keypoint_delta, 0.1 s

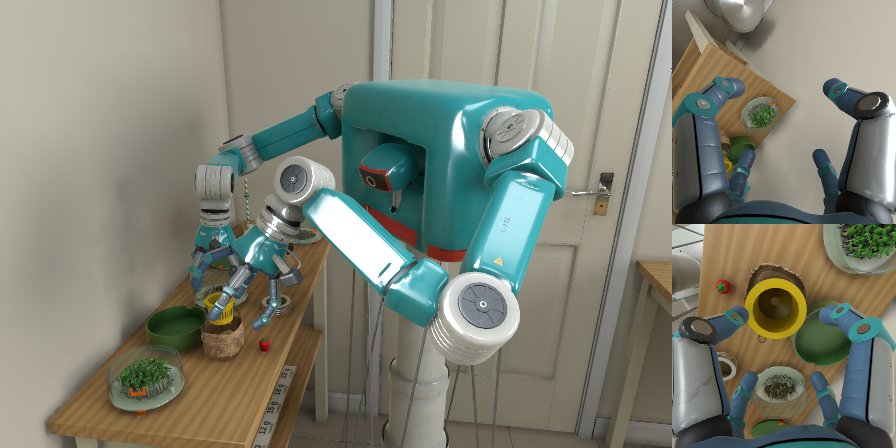R -261 484 975, -7 100 -5, -84 -3 54, 85, tips 0 -49 123, 49 0 123, 0 49 123, -49 0 123. L -162 368 664, -55 82 -12, -11 -21 -97, 93, tips 0 53 123, 54 0 124, 0 -54 124, -54 0 124. Base. Camera 1492, 0 35 94, 100 0 0

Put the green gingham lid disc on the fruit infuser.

R499500554467499472464486483t500500500i501500500m500501500r499500500 L500500501500498495501501504t500500500i500500500m500500500r500500500 B500500500
